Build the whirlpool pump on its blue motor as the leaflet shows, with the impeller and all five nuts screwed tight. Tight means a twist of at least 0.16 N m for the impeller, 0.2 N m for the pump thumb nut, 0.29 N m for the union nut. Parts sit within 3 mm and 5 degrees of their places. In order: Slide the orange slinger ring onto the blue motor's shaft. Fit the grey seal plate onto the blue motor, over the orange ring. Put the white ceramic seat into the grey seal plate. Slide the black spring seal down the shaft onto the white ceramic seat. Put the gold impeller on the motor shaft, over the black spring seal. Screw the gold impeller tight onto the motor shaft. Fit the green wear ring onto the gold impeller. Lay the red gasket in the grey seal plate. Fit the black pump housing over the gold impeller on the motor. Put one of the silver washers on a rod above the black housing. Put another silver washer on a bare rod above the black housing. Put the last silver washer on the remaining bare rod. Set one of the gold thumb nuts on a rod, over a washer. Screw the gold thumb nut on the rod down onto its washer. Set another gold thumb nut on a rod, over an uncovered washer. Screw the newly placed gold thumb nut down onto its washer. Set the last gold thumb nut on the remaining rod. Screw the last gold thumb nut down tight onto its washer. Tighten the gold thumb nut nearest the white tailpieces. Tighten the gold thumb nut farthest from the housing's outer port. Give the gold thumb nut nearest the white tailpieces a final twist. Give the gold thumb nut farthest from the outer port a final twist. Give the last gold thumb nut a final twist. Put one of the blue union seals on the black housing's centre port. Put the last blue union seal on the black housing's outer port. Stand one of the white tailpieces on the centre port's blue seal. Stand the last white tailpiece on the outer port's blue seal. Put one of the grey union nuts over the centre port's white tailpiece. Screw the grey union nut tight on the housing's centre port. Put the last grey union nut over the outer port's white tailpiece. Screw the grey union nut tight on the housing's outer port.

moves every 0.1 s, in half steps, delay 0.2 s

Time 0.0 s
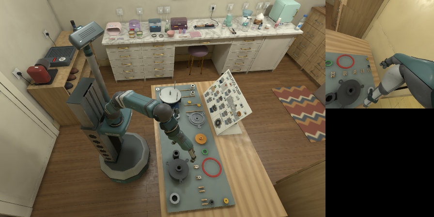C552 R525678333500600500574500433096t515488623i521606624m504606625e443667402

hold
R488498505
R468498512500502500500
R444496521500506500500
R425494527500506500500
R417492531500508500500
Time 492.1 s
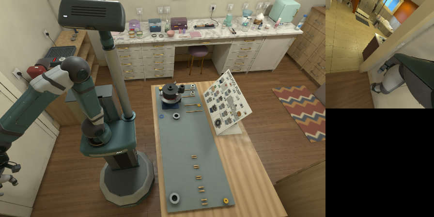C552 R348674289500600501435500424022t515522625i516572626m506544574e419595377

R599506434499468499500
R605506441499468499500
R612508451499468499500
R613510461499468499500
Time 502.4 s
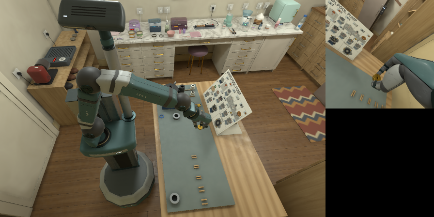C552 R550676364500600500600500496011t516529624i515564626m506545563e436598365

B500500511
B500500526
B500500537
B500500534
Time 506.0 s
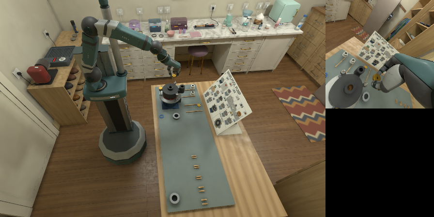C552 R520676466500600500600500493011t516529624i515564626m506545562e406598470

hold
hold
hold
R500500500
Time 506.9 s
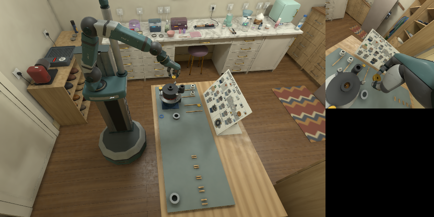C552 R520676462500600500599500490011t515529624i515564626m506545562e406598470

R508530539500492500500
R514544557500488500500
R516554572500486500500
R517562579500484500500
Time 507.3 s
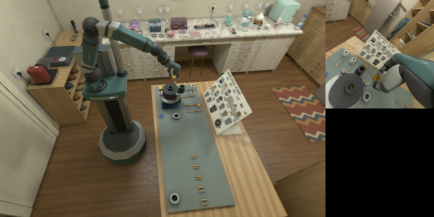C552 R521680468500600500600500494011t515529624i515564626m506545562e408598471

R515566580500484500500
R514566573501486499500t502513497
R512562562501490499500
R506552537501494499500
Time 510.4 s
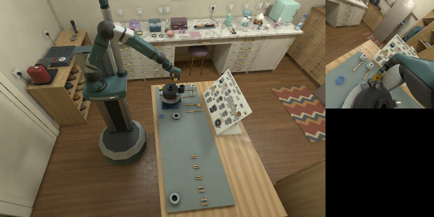C552 R526707490501600500600499509011t516529624i515564626m506545562e424606477

R500510500
R499510501
R499508501
R500506500
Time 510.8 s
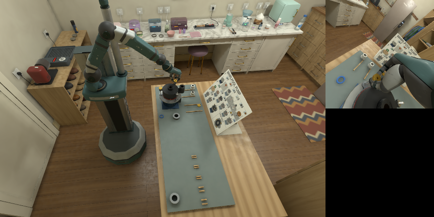C552 R526709490501600500600499509011t516529624i515564626m506545562e425607477

hold
R500502500
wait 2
Rt500506498i501494498m500500501
Rt500496500i500504500m500500502
Rt498495500i501505500m500500503
Rt493497500i506503500
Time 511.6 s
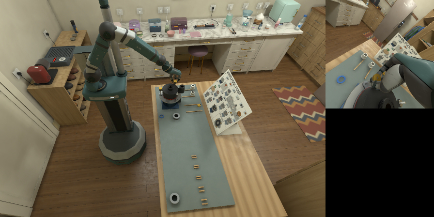C552 R526710490501600500600499509011t516528624i515564625m506545562e425607477

Rt488502500i512498500m500500502
Rt485506500i514494500m500499502
Rt490508500i510492500
Rt498509500i502491499m500500502
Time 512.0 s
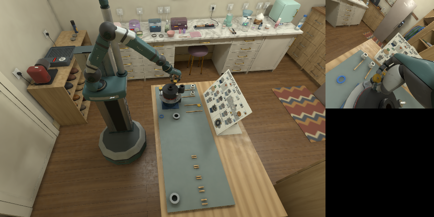C552 R526711490501600500600499509017t511524624i519568625m506545565e426607477

Rt507512499i495488497
Rt510513498i493487496
Rt511508499i494491497
Rt511508499m500500501
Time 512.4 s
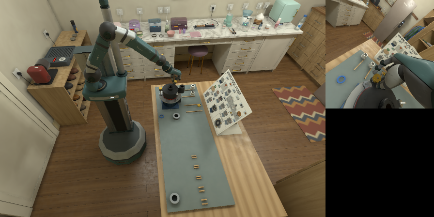C552 R526711490501600500600499509004t500533624i530558625m506544567e426607477

Rt511508499i494491497
Rt512509498i494491496
Rt512510497i493491496
Rt513511496i493490495
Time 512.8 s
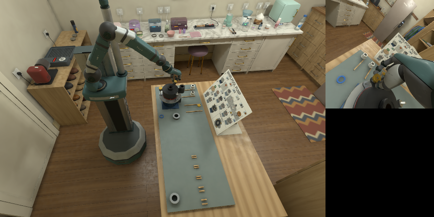C552 R526711490501600500600499509005t504532625i526559626m506545569e426607477

Rt513512496i494489496
hold
Rt509514496
Rt503500500i498501500
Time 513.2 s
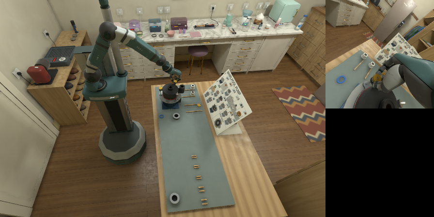C552 R526711490501600500600499509011t511528625i518563626m506545569e426607477

Rt502496500i498504500
Ri499505500
Rt496497499i503503499
Rt489500500i510500500
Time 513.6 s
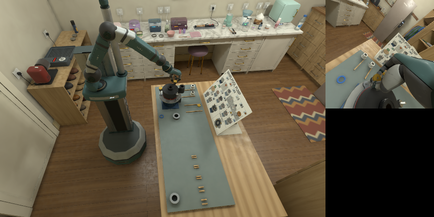C552 R526711490501600500600499509015t517526625i515566626m506545569e426607477

Rt484505500i514495500
Rt485507500i513493500
Rt494509499i506492499
Rt503511499i498489498
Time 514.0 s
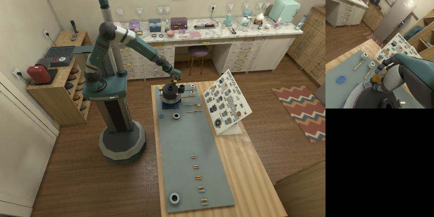C552 R526711490501600500600499509014t504526625i527565626m506545569e426607477

Rt510513499i493487497
Rt512509500
Rt511508499
Rt511508498i495492496
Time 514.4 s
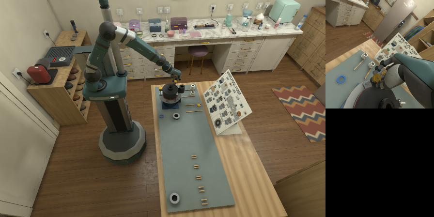C552 R526711490501600500600499509002t502534624i528557625m506545569e426607477

Rt511509498i494491496
Rt512509497i493491495
Rt512510497i493491496
Rt513512496i494490496
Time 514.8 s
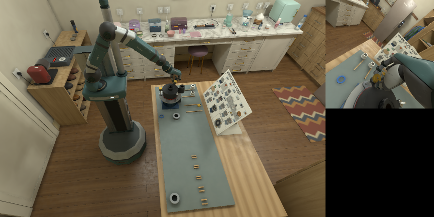C552 R526711490501600500600499509006t505531625i525559626m506545569e426607477

Ri495489496
Rt510514496
Rt505500499i498501500
Rt503498499i500503500
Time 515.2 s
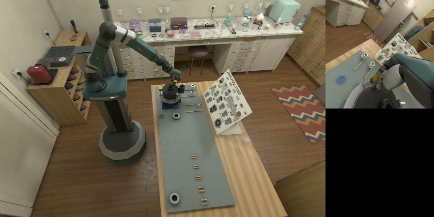C552 R526711490501600500600499509011t514528625i516563625m506545569e426607477

Rt501496499i499505500
Rt498497500i501503500
Rt491499500i507501500
Rt485503500i513497500
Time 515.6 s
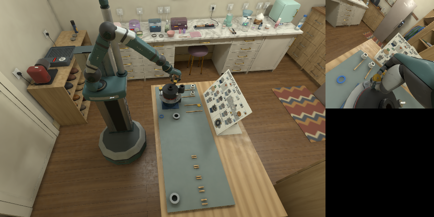C552 R526711490501600500600499509016t517525624i515567625m506545569e426607477

Rt484507500i514494500
Rt491508500i509492499
Rt500510500i501490499
Rt508512499i495488497
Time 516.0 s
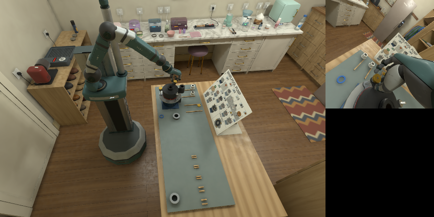C552 R526711490501600500600499509011t501528624i529564626m506545569e426607477

Rt510513499i493487497
Rt511508499i494491497
hold
Rt512508498i494492496
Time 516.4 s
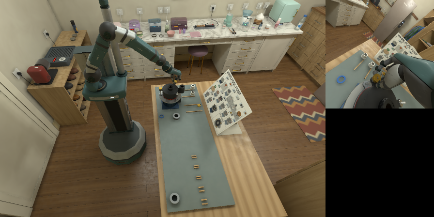C552 R526711490501600500600499509002t502534624i528557625m506545569e426607477

Rt512509498i494492496
Rt513510497i494491496
Rt512511497i494490496
Rt512512496i495489496
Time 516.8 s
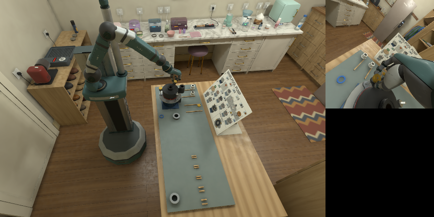C552 R526711490501600500600499509007t506530625i524560626m506545569e426607477

Rt510514496i496488496
Rt509514496
Rt504499500i498502500
Rt502496499i499505500
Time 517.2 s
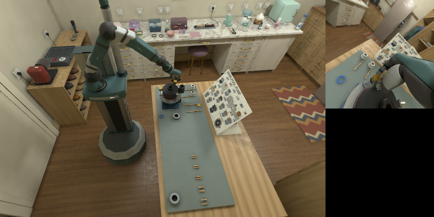C552 R526711490501600500600499509011t514528625i516563626m506545569e426607477

Rt500496499
Rt494498500i504503500
Rt488501500i511499500
Rt484506500i515495500
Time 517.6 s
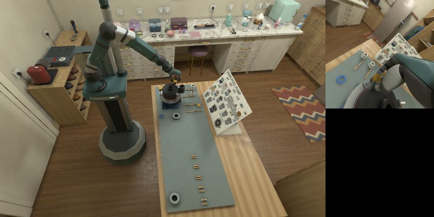C552 R526711490501600500600499509016t517525624i515567626m506545569e426607477

Rt488508500i512492500
Rt496509500i504491499
Rt505511499i497489497
Rt510513498i493487496
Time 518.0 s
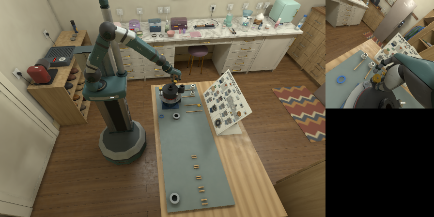C552 R526711490501600500600499509009t500530625i531562626m506545569e426607477

R500500500t511509499i494491497
hold
Rt511508499i494492497
Rt512509498i494492496
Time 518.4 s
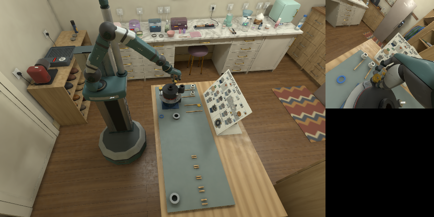C552 R526711490501600500600499509003t503533625i528558625m506545569e426607477

Rt512510497i493491496
Rt512511496i494490496
Rt512512496i495489496
Ri496488496
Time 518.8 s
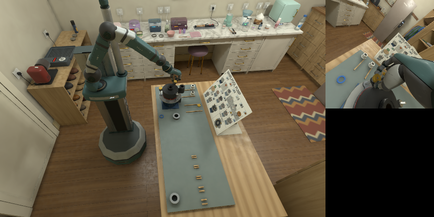C552 R526711490501600500600499509009t508530625i522561626m506545569e426607477

Rt509514496
Rt504500500i498501500
Rt502497499i499504500
Rt501496500i499505500
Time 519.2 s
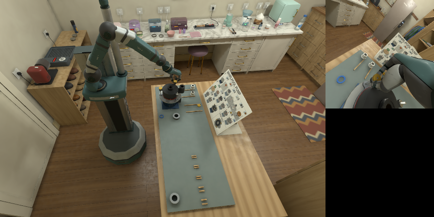C552 R526711490501600500600499509011t515528625i515563626m506545569e426607477

Rt497497500i502504500
Rt491500500i509501500
Rt485504500i514496500
Rt485507500i514493500
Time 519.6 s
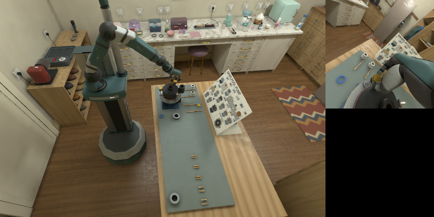C552 R526711490501600500600499509017t515524625i516568626m506545569e426607477

Rt492508499i507492499
Rt501511499i499490498
Rt509513499i494487497
Rt510513498i493488496
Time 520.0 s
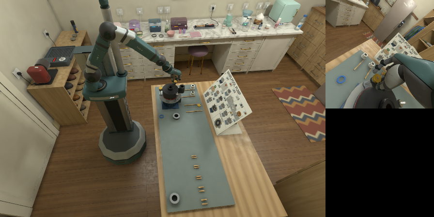C552 R526711490501600500600499509007t500531624i531560625m506545569e426607477

Rt511508499i495491497
Rt512507499i495492497
Rt512508498i494492496
Rt512509498i493492496
